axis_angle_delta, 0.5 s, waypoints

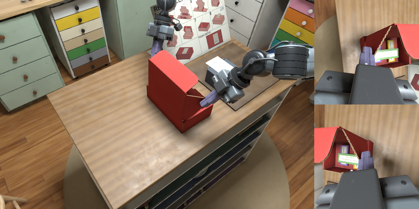R 541 -113 174, 49 31 -81, 23 -95 -23, 0. L 544 177 175, 49 -33 -81, -25 -94 23, 0. Base. Camera 972 489 787, -37 -51 -78, -81 59 0

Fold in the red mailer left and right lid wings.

right position: -0.7 3.1 -0.2; rotation: 0.55 -0.71 -0.43 7.1; gripper: 0.0
left position: -0.8 -3.0 -0.3; rotation: -0.53 -0.70 0.48 7.1; gripper: 0.0
base: 0.0 0.0 0.0
